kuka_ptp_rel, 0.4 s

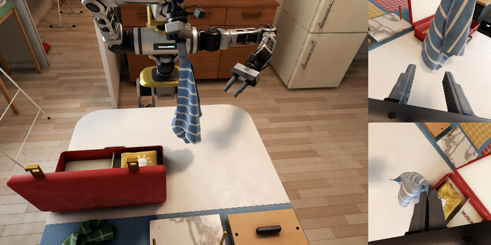R joints 146 8 -105 81 119 -77 5, 445 41 430, 50 14 -85, 80 -46 40, 2. L joints 91 101 -85 131 128 -39 -43, 382 246 254, 53 -71 -45, -82 -57 -6, 42. Torso joints 348. Base. Camera 1170 -54 841, -72 10 -68, 11 99 3

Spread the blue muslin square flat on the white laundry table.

R: PTP_REL {A1 -0.72, A2 -3.85, A3 -0.17, A4 -4.65, A5 0.04, A6 -1.12, A7 1.95}
R: GRIP(0.1)
L: PTP_REL {A1 -1.69, A2 0.64, A3 -11.57, A4 5.00, A5 6.48, A6 17.18, A7 -11.77}
L: GRIP(44.9)
